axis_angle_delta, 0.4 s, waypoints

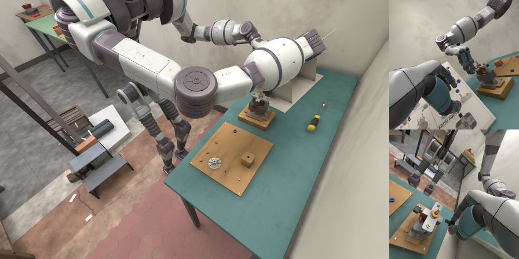R 571 253 961, 1 13 -99, -99 10 0, 3, tips 22 42 153, 24 74 155, 9 56 80. L 498 394 958, 53 -31 -79, -67 41 -61, 40, tips 21 -28 153, 30 -88 154, 6 -89 154. Base. Camera 802 -479 1524, -48 45 -76, 78 62 -12

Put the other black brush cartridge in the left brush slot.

right position: 0.1 -0.1 -2.0; rotation: 0.53 0.62 -0.58 0.9; gripper: 0.0; thumb: 0.1 0.6 -0.2; index: 0.1 -0.6 -0.2; middle: 0.0 0.0 0.0
left position: 0.0 0.0 0.0; gripper: 4.0; thumb: 0.0 0.0 0.0; middle: 0.0 0.0 0.0
